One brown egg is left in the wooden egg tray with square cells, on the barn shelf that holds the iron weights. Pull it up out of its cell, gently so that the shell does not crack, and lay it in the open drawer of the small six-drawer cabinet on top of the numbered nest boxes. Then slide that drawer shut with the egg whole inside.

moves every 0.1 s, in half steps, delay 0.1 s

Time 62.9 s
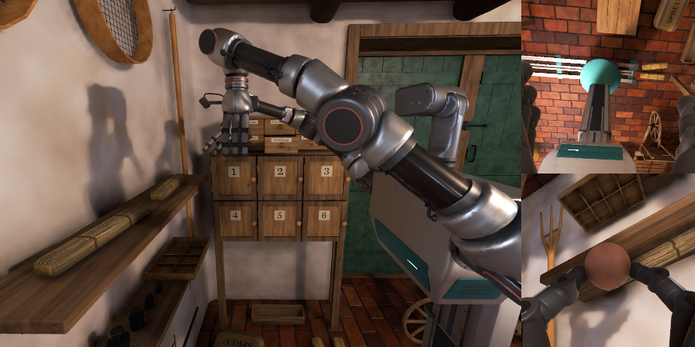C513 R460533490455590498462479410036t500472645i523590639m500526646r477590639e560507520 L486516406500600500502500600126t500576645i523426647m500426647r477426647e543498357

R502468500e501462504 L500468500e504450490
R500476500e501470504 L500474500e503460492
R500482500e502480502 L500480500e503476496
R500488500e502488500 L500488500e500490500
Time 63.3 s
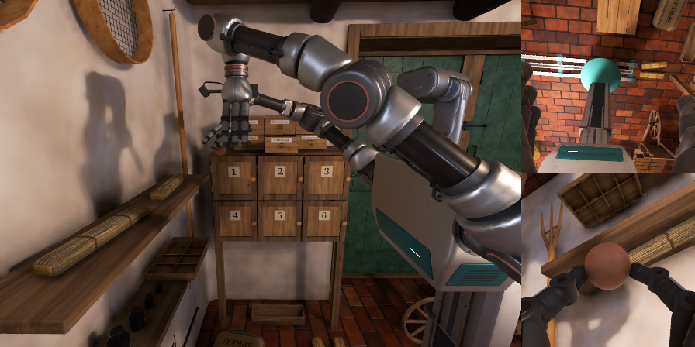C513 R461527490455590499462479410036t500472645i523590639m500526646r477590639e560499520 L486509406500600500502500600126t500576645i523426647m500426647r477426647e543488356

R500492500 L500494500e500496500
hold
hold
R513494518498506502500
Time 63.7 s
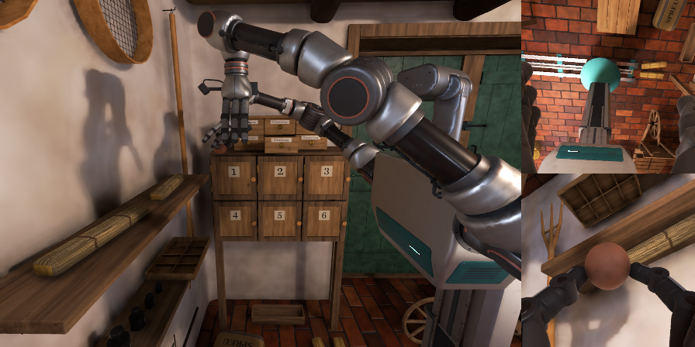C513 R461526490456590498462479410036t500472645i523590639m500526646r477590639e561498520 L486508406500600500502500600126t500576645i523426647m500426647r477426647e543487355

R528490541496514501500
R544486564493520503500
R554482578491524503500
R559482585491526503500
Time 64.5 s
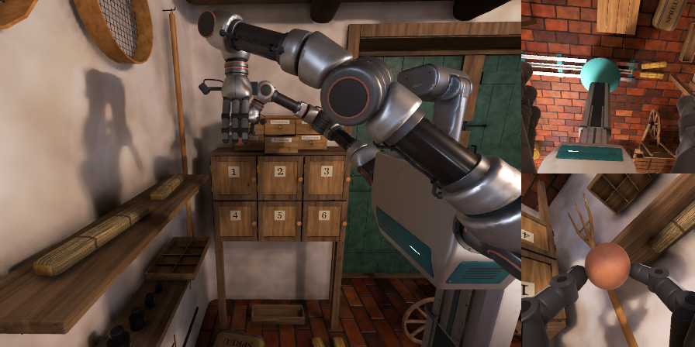C513 R480519519452588504437469429036t500472645i523590639m500526646r477590639e578504535 L486508406500600500502500600126t500576645i523426647m500426647r477426647e543487356

R559480587491528503500t500506499i500495503r500495503e539532531
R561480587492528501500t500507498i500494504m500491497r500494504
R559482587492528501500i500493504r500493504
R557480584491528503500
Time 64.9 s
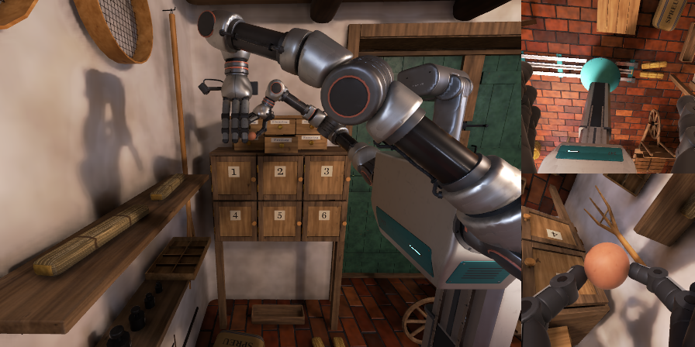C513 R495515540452587508423462448035t500472645i523584643m500525646r477584643e590512543 L486508406500600500502500600126t500576645i523426647m500426647r477426647e543486355

R557480584491526503500
R557480586491526503500i500497501r500497501
R557482586494528501500
R554486588494528501500
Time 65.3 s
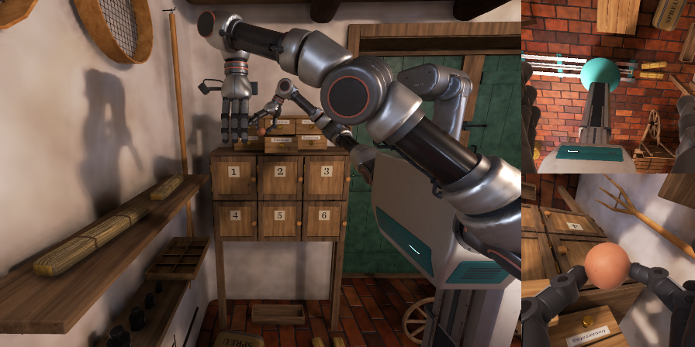C513 R505512557451587511417458465035t500472645i523579644m500525646r477579644e595515546 L486508405500600500502500600126t500576645i523426647m500426647r477426647e543486355

R552488592494526501500e509516506
R547492595494524501500
R543498596494522501500
R541500596495520503500
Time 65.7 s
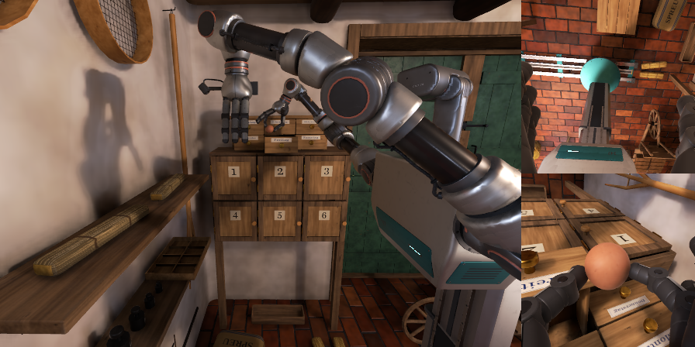C513 R518510580453587515412455485035t500472645i523578645m500525646r477578645e598518547 L486508406500600500502500600126t500576645i523426647m500426647r477426647e543487356

R537504595496520501500
R532506590498518502500
R525506579498514502500
R518504560500512500500
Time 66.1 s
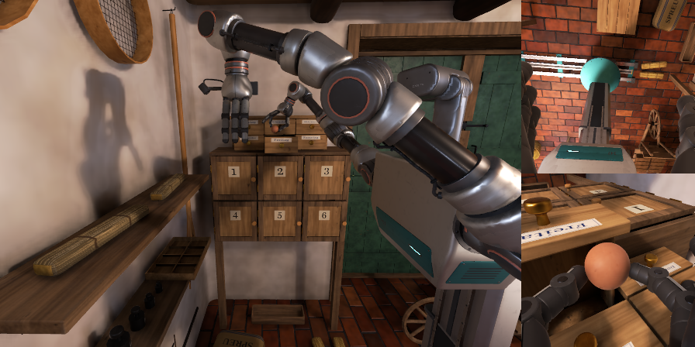C513 R525511599453587517412453498035t500472645i523578645m500525646r477578645e598515546 L486508406500600500502500600126t500576645i523426647m500426647r477426647e543487356

R512502540500508500500
R505498521
R501498506502502500500t500505499m500492498
Rt500503499i500503499m500495499r500503499
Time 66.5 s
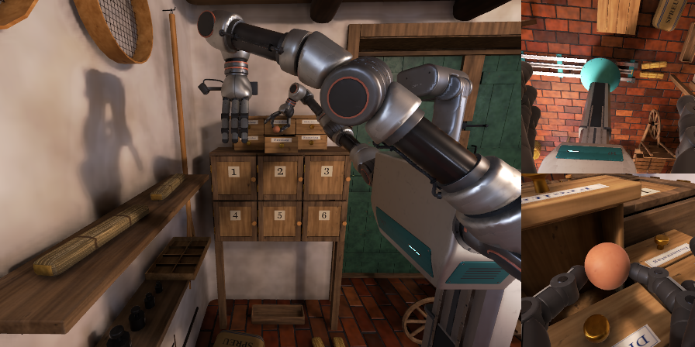C513 R527512605454587518412453502035t500472645i523578645m500525646r477578645e596513545 L486508406500600500502500600126t500576645i523426647m500426647r477426647e543487356

Ri500507497r500507497
R500502502i500509496r500509496
R497520506i500508496m500495499r500508496
R495540507
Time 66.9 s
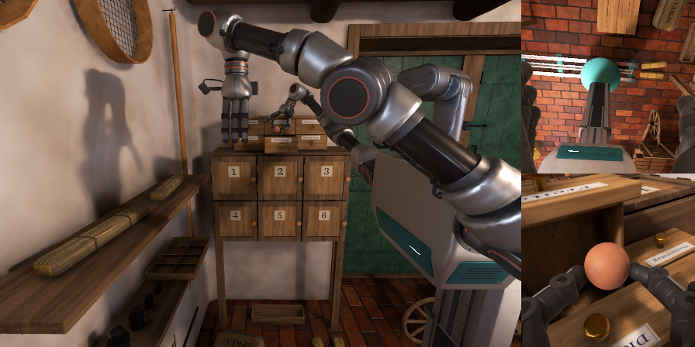C513 R527512605454587519412453502036t500472645i523586642m500526646r477586642e596513545 L486508406500600500502500600126t500576645i523426647m500426647r477426647e543487356

R494558511i500504497r500504497
R494566511
R496566510
R499558506
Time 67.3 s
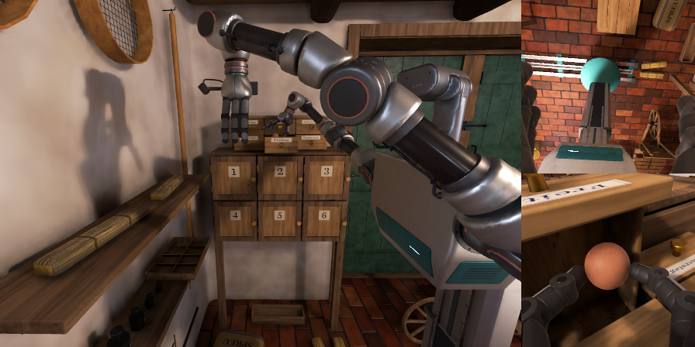C513 R525527607454587519412453502036t500472645i523590638m500526646r477590638e600525550 L486508406500600500502500600126t500576645i523426647m500426647r477426647e543487356

R500546502
R500534500
R500522498
R500512500
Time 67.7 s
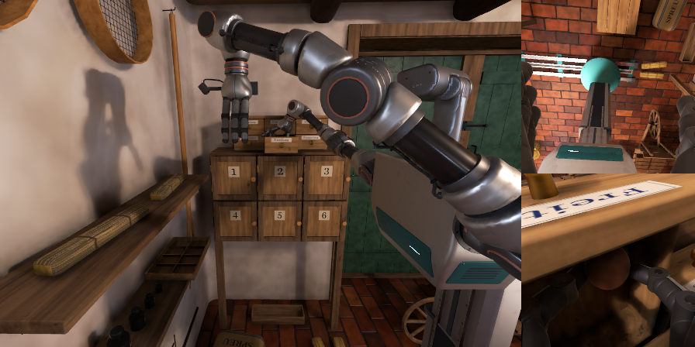C513 R525535608454587519412453502036t500472645i523591638m500526646r477591638e602531551 L486508406500600500502500600126t500576645i523426647m500426647r477426647e543487356

hold
hold
hold
Rt500501500m500497500
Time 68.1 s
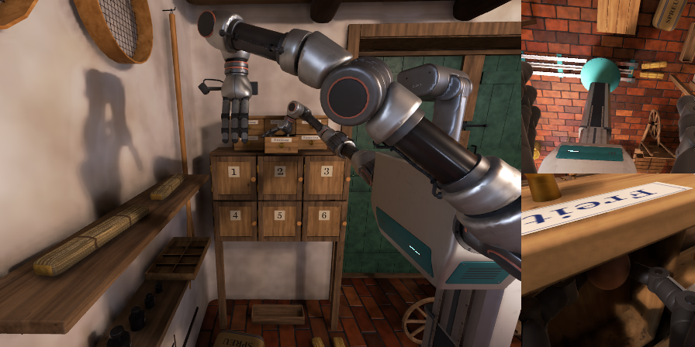C513 R525535608454587519412453502036t500472645i523591638m500526646r477591638e603532551 L486508406500600500502500600126t500576645i523426647m500426647r477426647e543487356

Rt500501500m500499500
Rt500499500m500501500
Rt500498500m500502500
Rt500497500m500502500
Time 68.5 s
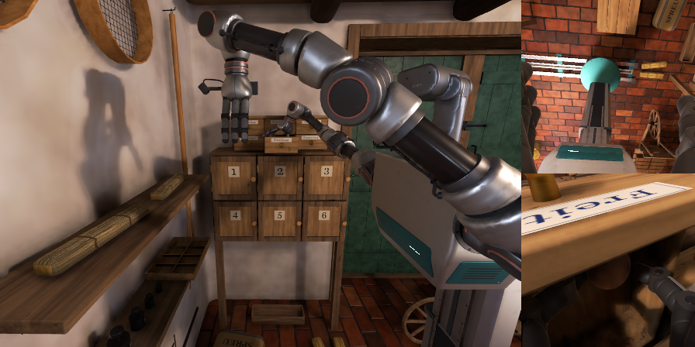C513 R525535608454587519412453502039t500471645i523591638m500528647r477591638e603532551 L486508406500600500502500600126t500576645i523426647m500426647r477426647e543487356

Rt500496500m500503500
Ri500503498r500503498
Ri500507495m500502500r500507495
Ri500509493m500502500r500509493
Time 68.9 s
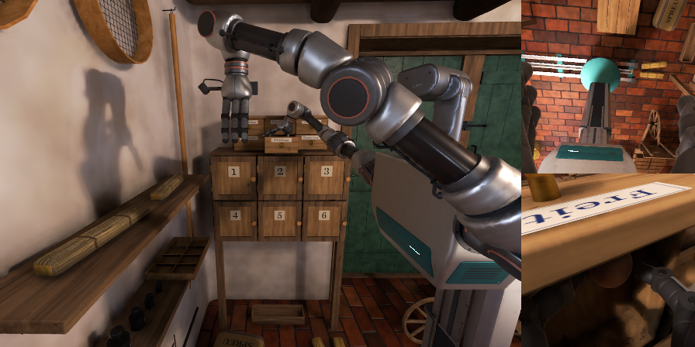C513 R525535608454587519412453502044t500468645i523592637m500530647r477592637e603532551 L486508406500600500502500600126t500576645i523426647m500426647r477426647e543487356

Ri500508494r500508494
R502494498i500506495r500506495
R507482497
R509462493502500498500
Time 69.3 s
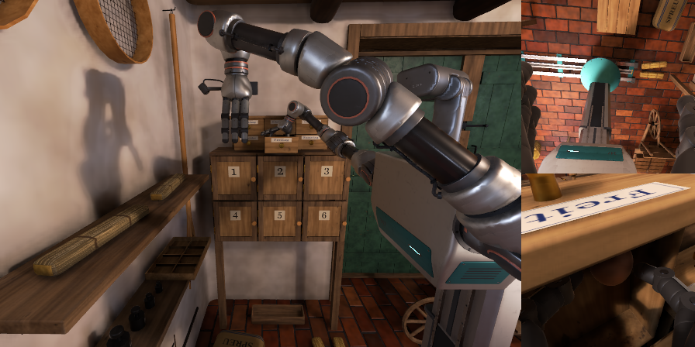C513 R526535608454587519412453502046t500468645i523602630m500531647r477602630e603532551 L486508406500600500502500600126t500576645i523426647m500426647r477426647e543487356

R512444488505498497500i500502498r500502498
R512434474509494495500
R512428453515490494500
R511442435524486492500
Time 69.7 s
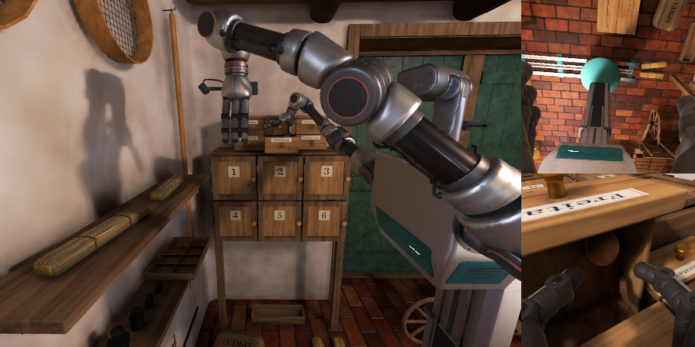C513 R529520602456587523411455495046t500467645i523600631m500531647r477600631e602526550 L486508406500600500502500600126t500576645i523426647m500426647r477426647e543487356

R509468422528484488500
R509492420529484486500i500503497r500503497
R506504424529484486500
R506522438526484488500
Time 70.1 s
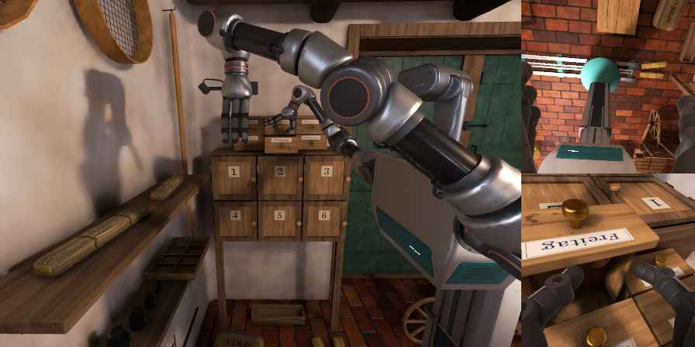C513 R531516585459583537409467475046t500467645i523600631m500532647r477600631e606532551 L486508405500600500502500600126t500576645i523426647m500426647r477426647e543487356

R506546464524484490500
R505558485520486491500r500504497
R505554497513490492500i500504497
R502538498509494495500r500502498
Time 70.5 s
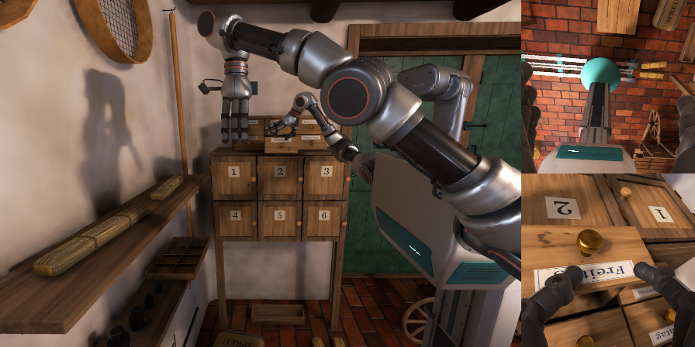C513 R532526580461579547410478462046t500467645i523601631m500532647r477602630e610542553 L486508406500600500502500600126t500576645i523426647m500426647r477426647e543487356

Ri500502498
R500502498500498498500
hold
R500500500
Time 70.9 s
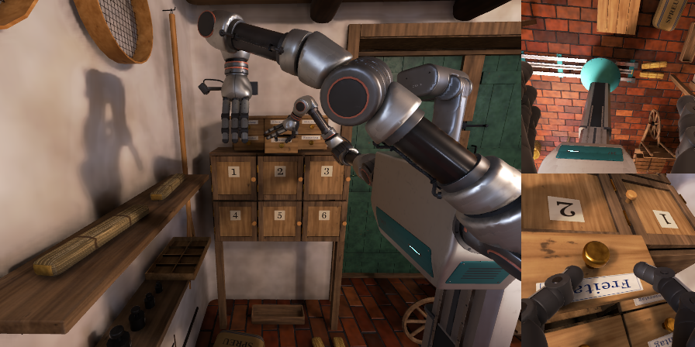C513 R532528580461579547410480460046t500467645i523603629m500532647r477603629e610544553 L486508406500600500502500600126t500576645i523426647m500426647r477426647e543487356

R499500506
R499502516
R502500527
R502500537
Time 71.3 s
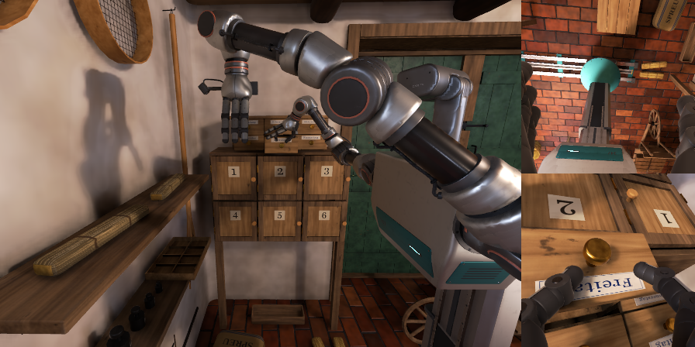C513 R532528582461579547410480460046t500467645i523603629m500532647r477603629e610544553 L486508406500600500502500600126t500576645i523426647m500426647r477426647e543487356

R500500549t500499500
R500500561
R501502569t500498500
R502502573
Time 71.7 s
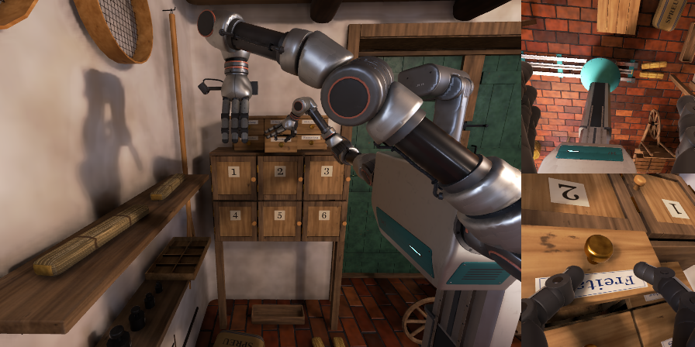C513 R532528593461579547410480461046t500468645i523603629m500532647r477603629e610543553 L486508405500600501502500600126t500576645i523426647m500426647r477426647e543487355

R502502573
R502502571t500497501
R501502567
R500502561t500496501
